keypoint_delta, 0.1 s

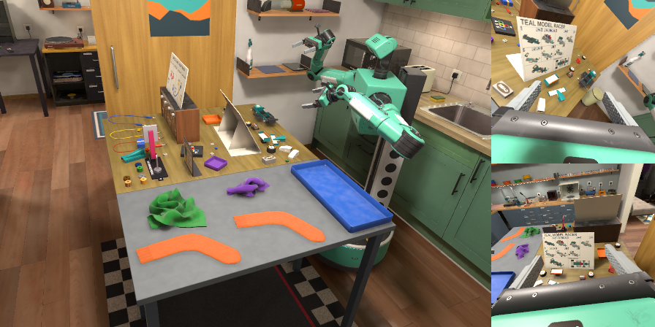R 352 459 2133, -85 28 -45, -48 -6 87, 110. L 361 603 1680, -63 42 65, 50 -42 75, 110. Base. Camera 954, 3 51 86, 100 -6 0

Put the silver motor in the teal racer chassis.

hold
